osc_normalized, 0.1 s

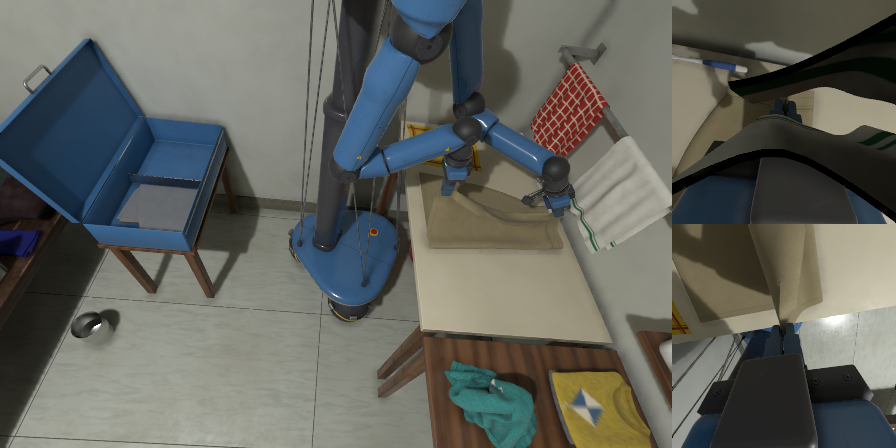R 278 -101 469, 13 5 -99, 38 -93 0, 7. L 654 71 401, 54 22 -81, 38 -93 0, 6. Base. Camera 184 -899 1215, -17 56 -81, 90 42 10

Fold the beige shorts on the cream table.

[0.000, 0.000, 0.000, 0.000, 0.000, 0.000, 0.86, 0.000, 0.000, 0.000, 0.000, 0.000, 0.000, 0.87, -0.008, 0.014, 0.000]
